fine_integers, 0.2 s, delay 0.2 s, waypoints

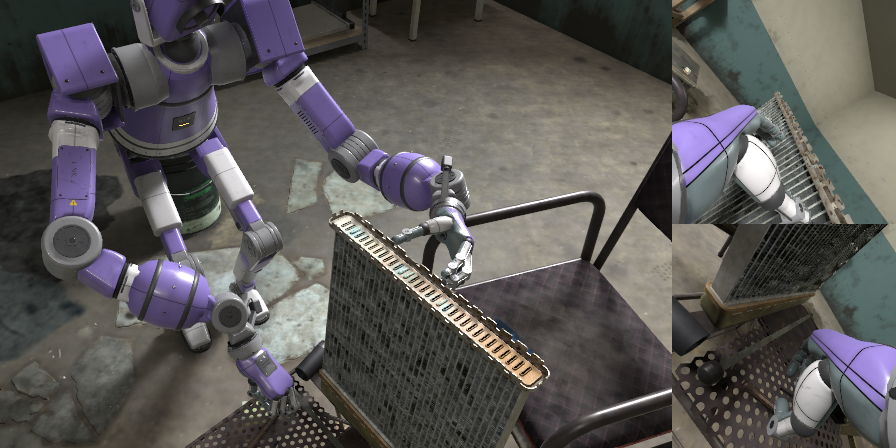R 630 -100 464, 11 -22 -97, 90 44 0, 19, tips 17 23 106, 17 69 107, 6 43 73, -10 40 66. L 717 162 822, 15 -98 10, -99 -15 0, 90, tips 15 6 124, 21 -100 125, 4 -100 125, -12 -100 121. Camera 1203 -295 1495, -63 38 -68, 52 85 -1
62962,-9999,46440,15471,24835,-1975,1866,1652,2269,10618,1705,6921,10704,589,4347,7325,-955,4008,6554,71709,16228,82190,12388,-10578,13724,9043,1536,559,12395,2100,-9995,12518,406,-9973,12515,-1234,-10035,12150

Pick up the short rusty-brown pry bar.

63334,-9686,44502,15520,24787,-1865,1947,1652,2369,10619,1695,7076,10718,589,4346,7448,-961,4005,6653,71887,16114,81990,12418,-10559,13729,9101,1521,664,12387,2103,-10000,12515,403,-9990,12518,-1242,-10155,12160
